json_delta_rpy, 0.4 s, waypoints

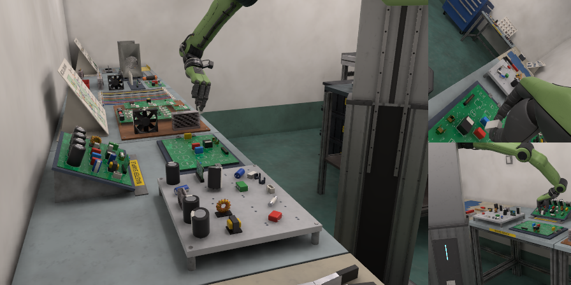R 58 -594 104, 28 -3 -96, 67 72 17, 2, tips 17 34 124, 18 57 125, 6 45 62, -10 43 56. Base. Camera 1204 -50 414, -87 -37 -33, -39 92 -2

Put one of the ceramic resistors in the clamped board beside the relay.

{"arm": {"position": {"x": 3.1, "y": 0.4, "z": -0.5}, "rotation": {"roll": 0.0, "pitch": 0.1, "yaw": 0.0}, "grip": 0.00, "thumb": {"thumb_x": 1.5, "thumb_y": 17.7, "thumb_z": -6.7}, "index": {"index_x": 2.1, "index_y": -18.5, "index_z": -7.9}, "middle": {"middle_x": 0.0, "middle_y": 0.0, "middle_z": -0.1}, "ring": {"ring_x": 0.0, "ring_y": 0.1, "ring_z": 0.0}}, "base": {"forward": 0.0, "left": 0.0, "turn_left": -2.6}}
